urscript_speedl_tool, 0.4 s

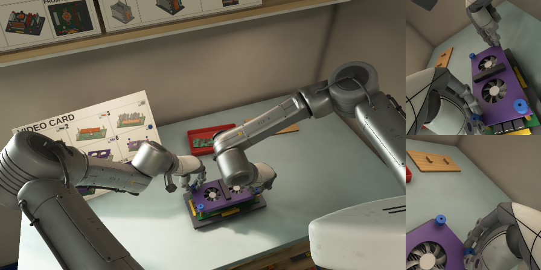R 141 829 564, 0 100 0, 82 0 57, 7, tips 17 40 133, 26 64 135, 7 63 134, -11 46 61. L -56 829 579, 0 100 0, -82 0 -57, 9, tips 17 -39 134, 26 -62 135, 6 -65 135, -11 -45 63. Base. Camera 1734, -2 72 70, 100 3 0

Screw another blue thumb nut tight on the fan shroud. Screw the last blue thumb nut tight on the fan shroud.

speedl(in_tool([0.003, 0.003, 0.001, -0.01, 0.00, 2.24]), a=5) # right
rq_move(255) # right
set_thumb([-0.003, -0.034, 0.016]) # right
set_index([0.003, 0.016, 0.008]) # right
set_middle([0.001, 0.016, 0.009]) # right
set_ring([0.000, 0.000, 0.000]) # right
speedl(in_tool([-0.005, -0.001, -0.001, -0.01, -0.01, 2.25]), a=5) # left
rq_move(236) # left
set_thumb([0.001, 0.012, 0.003]) # left
set_index([0.001, -0.003, 0.000]) # left
set_middle([0.000, -0.005, 0.001]) # left
set_ring([0.000, 0.000, 0.000]) # left
set_base([0.000, 0.000, 0.002])
